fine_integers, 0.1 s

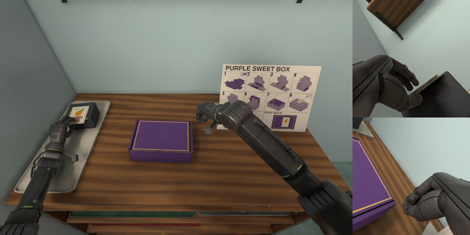R 583 -100 984, 23 12 -97, 86 43 26, 0, tips 12 37 104, 18 44 106, 3 43 105, -10 42 102, -23 44 92. L 629 450 921, 93 -2 -38, -38 1 -93, 14, tips 13 -26 104, 20 -52 105, 5 -52 105, -8 -34 55, -18 -33 50. Base. Camera 134 0 1467, 69 -1 -72, -1 -100 0
58259,-10009,98437,15671,25394,3388,0,1198,3750,10368,1825,4437,10603,301,4328,10507,-1007,4229,10237,-2290,4398,9216,62942,45043,92126,-14733,15121,-10151,1351,1292,-2622,10401,1966,-5232,10523,504,-5232,10501,-820,-3376,5543,-1817,-3300,5016,0,0,0

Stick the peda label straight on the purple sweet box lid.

58243,-9980,98452,15672,25396,3387,0,1261,4093,10249,1770,4125,10479,315,4230,10458,-1007,4245,10235,-2283,4465,9215,62855,44921,92196,-14735,15121,-10150,1371,1299,-2590,10409,1983,-5210,10461,502,-5283,10439,-798,-3378,5542,-1803,-3304,5024,-7,-7,2
